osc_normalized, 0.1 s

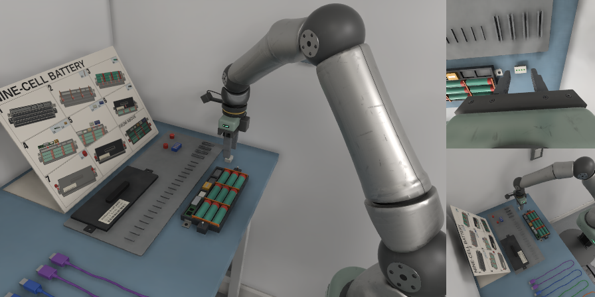R 479 -341 840, 0 0 -100, 1 -100 0, 44. Camera 229 459 1379, 27 -80 -54, -93 -37 8

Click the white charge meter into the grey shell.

[0.005, 0.001, -0.025, 0.000, 0.000, 0.000, 0.20]
